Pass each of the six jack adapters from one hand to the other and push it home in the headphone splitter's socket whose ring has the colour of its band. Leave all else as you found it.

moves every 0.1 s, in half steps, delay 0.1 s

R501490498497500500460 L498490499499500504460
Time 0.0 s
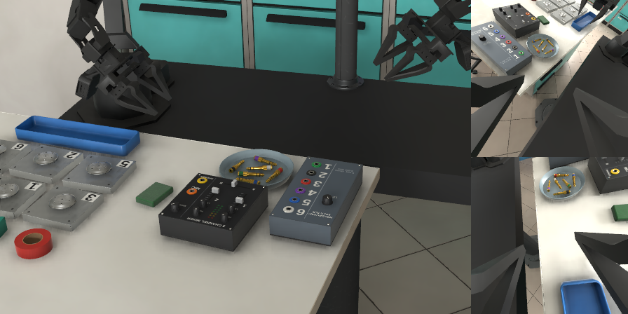C529 R458656588569568474463503407066 L559640574426567492485495599066

R511492488499496502460 L487488491493506502460
R526496474500490503470 L471486479483516503460
R550500455502482507500 L453486463470528503488
R574506440505474511500 L437486451460536503500
R594510430505470516500 L426490441455542504500
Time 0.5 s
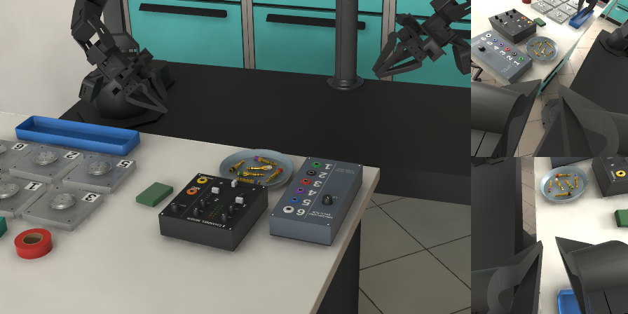C529 R463658584568571481469504405018 L555640571425566494499508600024

R605512424504470518500 L422492438451546506500
R609514419500472517500 L421492435450548508500
R610516414497476518500 L421492435449546509500
R607518415493480517500 L422492433447546511500
R605518418489484515500 L422490433445546514500
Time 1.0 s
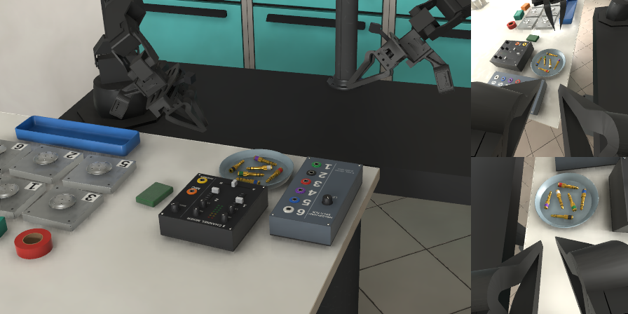C529 R483662569561579494485503401018 L541642560423563497531542585024

R593520434489488512500 L422490433442544515500
R574524453 L421490435440542518500
R551518471 L421490435437542518500
L423488436436542520500
R515494489 L429486441441536519500
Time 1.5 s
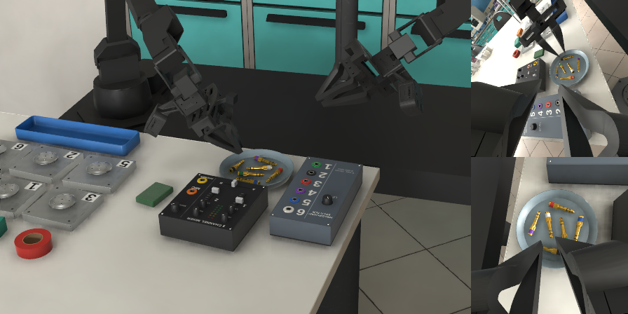C529 R495669561556582495490500400018 L527643549417556499549574547024

L440486446450528518500
L457486461463518513500
R506486492 L473484473
hold
hold
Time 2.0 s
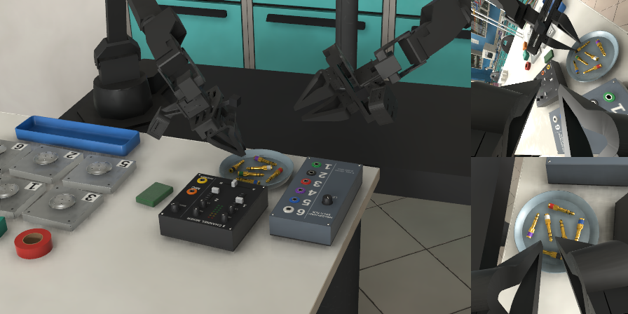C529 R496669561556582494490500400018 L520643543414550499549584521024

R508488493
R519502494499506494500
R534516495504510491500
R541528495505512489500
R540534497506512492500
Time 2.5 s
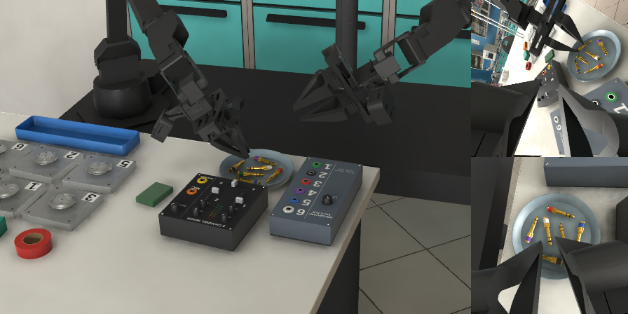C529 R499671560558581493487501401018 L519643543414550499549585521024

R530530500502508494500
R520522500
R512512501
hold
hold
